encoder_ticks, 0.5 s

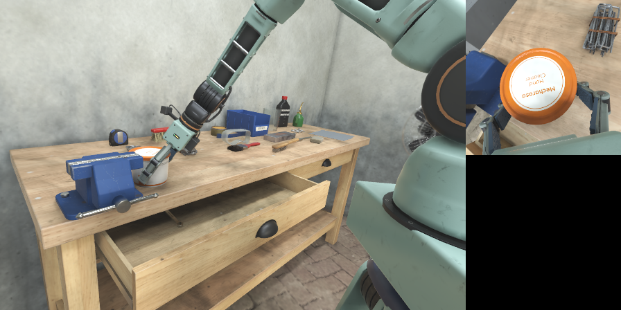R joints 62 52 15 94 47 18 -91, 519 -432 912, 55 -6 -83, -12 -99 -1, 119. Torso joints 432. Camera 299 264 1195, -1 -96 -29, -100 -1 9
2750,2636,2216,3112,2586,2250,1016,119,432

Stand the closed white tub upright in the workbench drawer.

2747,2630,2214,3115,2585,2253,1021,94,432
